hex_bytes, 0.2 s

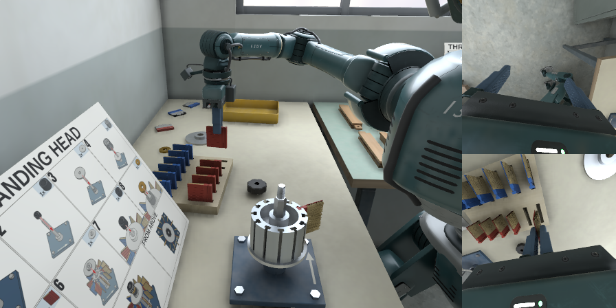R -33 328 793, 0 100 0, 19 0 98, 6. L 488 274 -75, 1 100 0, -90 1 43, 110. Base. Camera 449, 0 45 89, 100 0 0

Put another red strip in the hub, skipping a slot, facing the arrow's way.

7296996307F27F09AEFFF800800800800800800000800800800
